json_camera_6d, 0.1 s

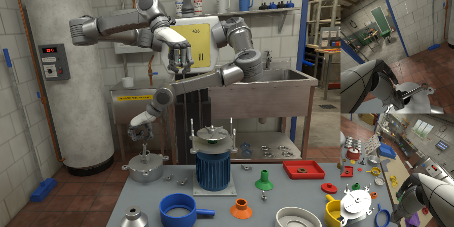R 31 -131 805, 7 94 32, 63 21 -75, 9, tips 17 33 122, 18 69 124, 7 47 80, -11 43 71. L -119 112 1054, 6 87 49, 99 -10 5, 9, tips 17 -33 122, 18 -69 124, 7 -47 80, -11 -43 72. Base. Camera 602, -7 -94 -32
{"right": {"position": [0.031, -0.131, 0.805], "rotation": [0.770, -0.260, 0.583, 0.634, 0.207, -0.745], "gripper": 0.009, "thumb": [0.017, 0.033, 0.122], "index": [0.018, 0.069, 0.124], "middle": [0.007, 0.047, 0.080], "ring": [-0.011, 0.043, 0.071]}, "left": {"position": [-0.119, 0.112, 1.054], "rotation": [-0.091, -0.481, 0.872, 0.994, -0.098, 0.049], "gripper": 0.009, "thumb": [0.017, -0.033, 0.122], "index": [0.018, -0.069, 0.124], "middle": [0.007, -0.047, 0.080], "ring": [-0.011, -0.043, 0.072]}, "base": [0.000, 0.000, 0.000]}

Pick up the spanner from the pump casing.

{"right": {"position": [0.032, -0.131, 0.805], "rotation": [0.770, -0.260, 0.583, 0.634, 0.208, -0.745], "gripper": 0.009, "thumb": [0.017, 0.033, 0.122], "index": [0.018, 0.069, 0.123], "middle": [0.007, 0.047, 0.081], "ring": [-0.011, 0.043, 0.071]}, "left": {"position": [-0.117, 0.117, 1.055], "rotation": [-0.094, -0.477, 0.874, 0.994, -0.095, 0.055], "gripper": 0.009, "thumb": [0.016, -0.033, 0.122], "index": [0.018, -0.069, 0.124], "middle": [0.006, -0.047, 0.080], "ring": [-0.011, -0.043, 0.072]}, "base": [0.000, 0.000, 0.000]}
